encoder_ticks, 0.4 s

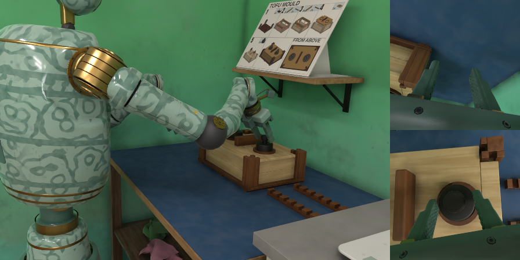R joints 62 22 -42 79 61 -99 -118, 672 -197 979, 55 1 -84, 2 -100 0, 52. L joints 36 14 -27 114 70 -141 -94, 512 155 951, 44 -2 -90, 3 100 -1, 46. Torso joints 343. Base. Camera -273 -1101 1307, 56 79 -23, 82 -58 2
2749,2295,1571,2942,2745,922,703,52,2456,2202,1741,3344,2842,446,975,46,343,0,0,2048

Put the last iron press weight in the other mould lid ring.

2732,2327,1610,3083,2832,762,822,52,2457,2201,1741,3344,2842,445,976,46,343,0,0,2048
